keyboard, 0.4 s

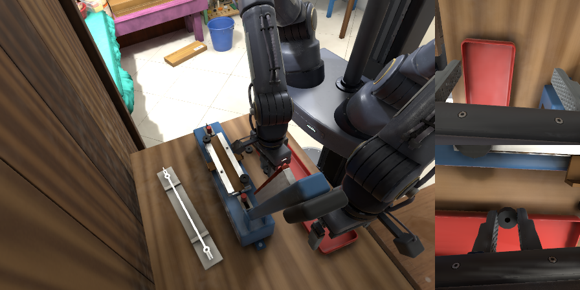R 79 605 414, 0 100 1, -48 0 88, 22. L 194 541 206, 0 100 0, -94 0 -35, 110. Base. Camera 666, -8 76 64, 99 10 0

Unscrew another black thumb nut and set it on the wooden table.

R> a1 f39 w1 e5 x10
